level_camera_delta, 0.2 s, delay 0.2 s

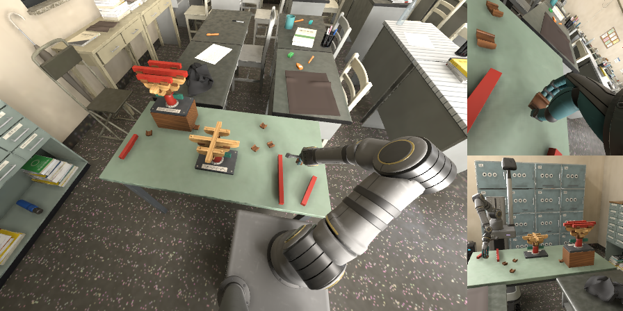R 331 714 438, 0 100 0, 49 -1 87, 28, tips 14 18 105, 18 59 105, 4 59 105. Base. Head 10 57. Camera 763, 0 84 55, 100 0 0

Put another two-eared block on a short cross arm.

R469468506500496500485t500505499i500496499m499498500
